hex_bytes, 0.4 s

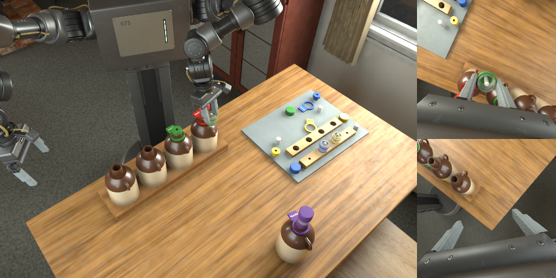R -493 845 625, 26 97 0, 1 0 -100, 110. L 11 950 925, 17 98 -13, -62 0 -79, 41. Base. Camera 1234, 0 76 65, 100 0 0

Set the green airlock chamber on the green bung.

80080080080080080000049FB166EF800800800AED800800800
